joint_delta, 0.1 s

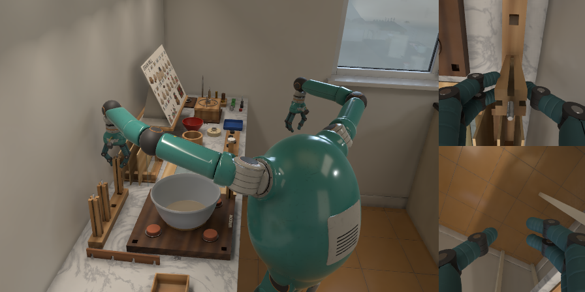R joints 69 93 -57 84 99 -90 -69, 444 -520 1003, 0 0 -100, 21 98 0, 34, tips 0 -26 145, 12 25 146, -12 25 146. L joints 100 57 -87 42 -76 92 52, 608 396 1030, 0 0 -100, 69 72 0, 23, tips 0 19 145, 12 -21 146, -12 -20 146. Torso joints 478. Base. Camera -729 1004 1847, 67 -58 -46, -64 -77 3

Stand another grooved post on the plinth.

L532499502486498535497485t500470484i500525490m500525489
